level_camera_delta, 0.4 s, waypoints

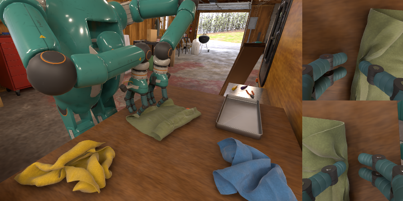R -53 316 597, -9 99 5, -76 -10 64, 17, tips 0 -18 146, 12 16 146, -12 16 146. L 31 317 683, -8 100 5, 76 9 -64, 17, tips 0 18 145, 12 -16 146, -12 -16 147. Base. Camera 1138, 1 41 91, 100 -3 0

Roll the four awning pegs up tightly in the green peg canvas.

R487500512502500504500t500499500i500500501m500500501 L486500512502500504499t500500500i500500500m500500500
